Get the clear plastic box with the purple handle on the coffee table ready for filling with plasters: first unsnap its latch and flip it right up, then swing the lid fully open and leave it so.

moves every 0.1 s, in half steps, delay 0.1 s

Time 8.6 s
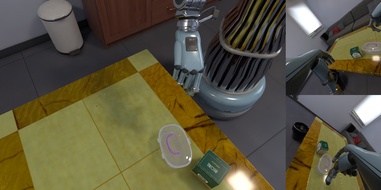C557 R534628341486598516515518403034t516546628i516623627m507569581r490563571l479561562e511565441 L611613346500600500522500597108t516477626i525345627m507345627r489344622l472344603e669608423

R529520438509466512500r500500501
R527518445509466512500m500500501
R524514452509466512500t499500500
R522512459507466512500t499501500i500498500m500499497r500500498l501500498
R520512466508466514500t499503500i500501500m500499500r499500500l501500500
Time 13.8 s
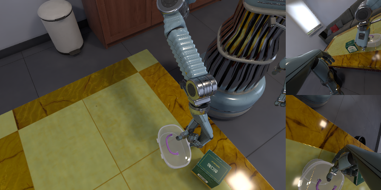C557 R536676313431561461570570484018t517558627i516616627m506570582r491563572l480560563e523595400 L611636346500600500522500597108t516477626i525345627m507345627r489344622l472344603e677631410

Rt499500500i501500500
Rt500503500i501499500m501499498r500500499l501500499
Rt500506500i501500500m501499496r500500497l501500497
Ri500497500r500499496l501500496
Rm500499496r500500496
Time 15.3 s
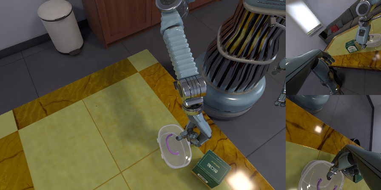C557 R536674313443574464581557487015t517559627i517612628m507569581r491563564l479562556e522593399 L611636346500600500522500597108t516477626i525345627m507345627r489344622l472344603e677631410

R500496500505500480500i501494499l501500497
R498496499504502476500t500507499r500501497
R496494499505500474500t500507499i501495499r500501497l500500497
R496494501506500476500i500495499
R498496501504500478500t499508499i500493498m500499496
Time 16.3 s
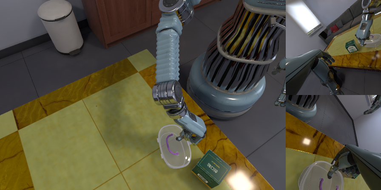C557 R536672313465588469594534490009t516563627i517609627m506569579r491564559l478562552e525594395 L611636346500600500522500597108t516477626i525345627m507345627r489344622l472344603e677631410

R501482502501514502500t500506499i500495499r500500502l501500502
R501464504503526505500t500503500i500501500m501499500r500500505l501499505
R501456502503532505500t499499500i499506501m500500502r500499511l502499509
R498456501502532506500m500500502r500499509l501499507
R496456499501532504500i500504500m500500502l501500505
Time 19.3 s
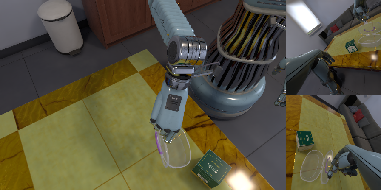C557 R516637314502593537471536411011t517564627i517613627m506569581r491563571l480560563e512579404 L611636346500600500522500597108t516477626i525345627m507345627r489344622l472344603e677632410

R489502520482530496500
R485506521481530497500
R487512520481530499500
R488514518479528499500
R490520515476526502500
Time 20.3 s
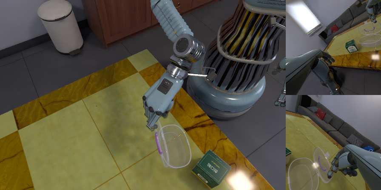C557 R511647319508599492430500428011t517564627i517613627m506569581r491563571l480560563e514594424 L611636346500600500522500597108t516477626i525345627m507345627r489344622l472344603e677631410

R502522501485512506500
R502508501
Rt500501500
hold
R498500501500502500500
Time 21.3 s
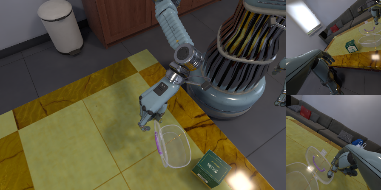C557 R503652319514598483416502445011t517564627i517613627m506569581r491563571l480560563e517599424 L611636346500600500522500597108t516477626i525345627m507345627r489344622l472344603e677631410

R467516507493514475500
R470522510493512473500t499499500
R472522512494512471500t499497500i499503500
R474526511494510469500
R476532513491506467500t499494500i500506500
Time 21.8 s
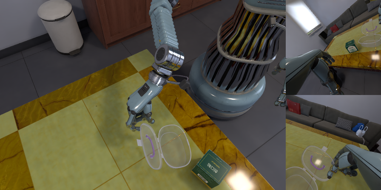C557 R497658321536590475414521454014t517562627i516616627m506569581r491563571l480560563e516599426 L611636346500600500522500597108t516477626i525345627m507345627r489344622l472344603e677631410

R480536511492506469500t499495500
R482536509492508469500t499494500i500505500
R485538506492510469500t499494500i500505500
R488540503492510471500t499494500i500505500
R492540500493510473500t499494500i500504500
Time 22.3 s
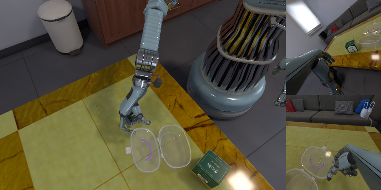C557 R494668323559573465421543457023t517557628i516624627m506569582r491563571l479560563e517600427 L611636346500600500522500597108t516477626i525345627m507345627r489344622l472344603e677631410

R496538501493510475500t499494500i500503500
R501532502494508479500
R503528503497508482500i500502500
R504524501498506486500i500501500
R506522500499506490500
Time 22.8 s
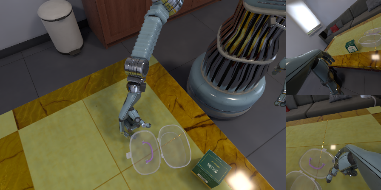C557 R494676323569558457428557460030t516552628i516627627m506569582r491563571l480560563e521604423 L611636346500600500522500597108t516477626i525345627m507345627r489344622l472344603e677631410

R502512501
R501504502
R501500502500500500500
hold
hold
R489500507
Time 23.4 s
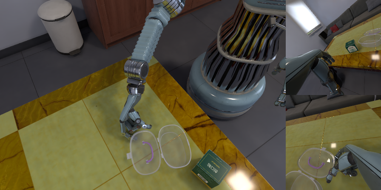C557 R495678323570556456429559462030t516552628i516627627m506569582r491563571l480560563e522604422 L611636346500600500522500597108t516477626i525345627m507345627r489344622l472344603e677631410

R477498514
R472496518
R474488517t500493500i500505500
R477464514t500488500i500511500e478476518
R481438515
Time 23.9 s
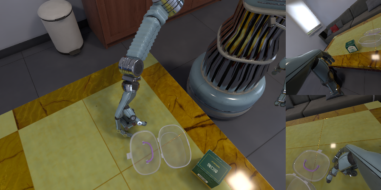C557 R489676327570556456429559462034t516549628i516630627m506569582r491563571l479560563e519601424 L611636346500600500522500597108t516477626i525345627m507345627r489344622l472344603e677631410

R497424526i500506500
R514420536
R530422542
R539424545
R544426548
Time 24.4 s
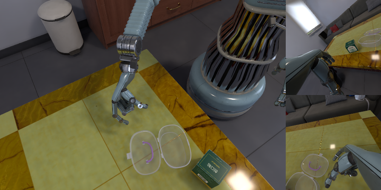C557 R491655335569557456428558462047t516540628i516638627m507569582r491563571l480560563e511590443 L611636346500600500522500597108t516477626i525345627m507345627r489344622l472344603e677631410

R541434545
R526460528
R510486508
R502498499
hold
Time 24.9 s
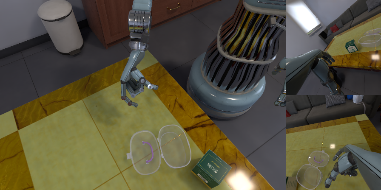C557 R498644343570557456428558462047t516540628i516638627m507569582r491563571l480560563e509584451 L611636346500600500522500597108t516477626i525345627m507345627r489344622l472344603e677631410

hold
hold
hold
hold
hold
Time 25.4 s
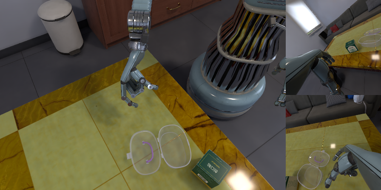C557 R498644343570556456429559462047t516540628i516638627m507569582r491563571l480560563e509583451 L611636346500600500522500597108t516477626i525345627m507345627r489344622l472344603e677631410

hold
hold
hold
hold
hold
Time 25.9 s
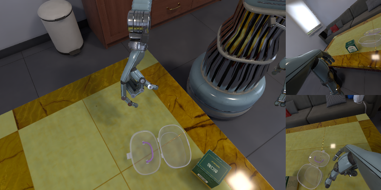C557 R498644343570556456429559462047t516540628i516638627m507569582r491563571l479560563e509583451 L611636346500600500522500597108t516477626i525345627m507345627r489344622l472344603e677631410

done
